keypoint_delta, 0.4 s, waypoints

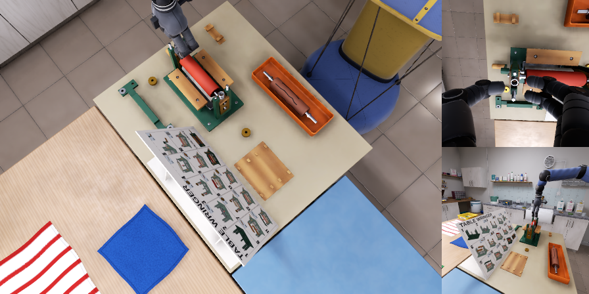R -159 923 561, 0 100 0, 63 0 -77, 36, tips 0 -30 159, 15 29 160, -15 28 160. Base. Camera 1107, -3 97 25, 100 3 0

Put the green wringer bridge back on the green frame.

R500464499497500504502500497t500499500i500500500m500500500 B500500500
